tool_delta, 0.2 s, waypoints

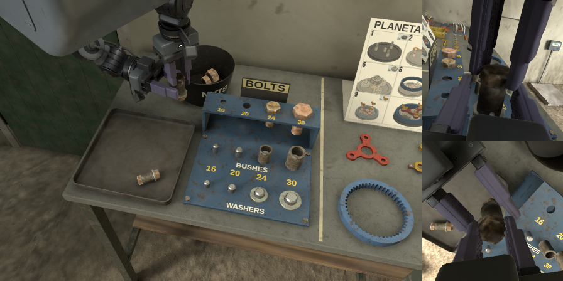R -77 581 667, -1 100 0, 81 0 58, 30. L -77 615 667, 89 0 -46, -46 0 -89, 49. Base. Camera 804, 1 78 62, 100 -1 0

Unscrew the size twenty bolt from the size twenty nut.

R500500475500500538488 L501500500500500500500 B500500500
